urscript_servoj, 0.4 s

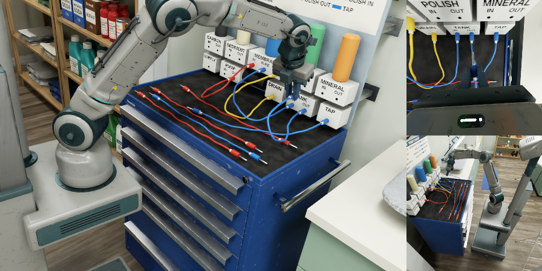R joints 44 31 34 81 -8 54 -25, 655 -182 138, 36 8 -93, 21 -98 -1, 14. Torso joints 508. Base. Camera -207 -839 588, 54 67 -51, 81 -58 8
servoj([0.7663, 0.5355, 0.5969, 1.4138, -0.1316, 0.9338, -0.4385])
rq_move(222)
set_torso([0.508])
set_base([0.000, 0.000, 0.0000])

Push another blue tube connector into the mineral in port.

servoj([0.6474, 0.6849, 0.5133, 1.1524, -0.1973, 1.0306, -0.3402])
rq_move(255)
set_base([0.000, 0.000, 0.0004])
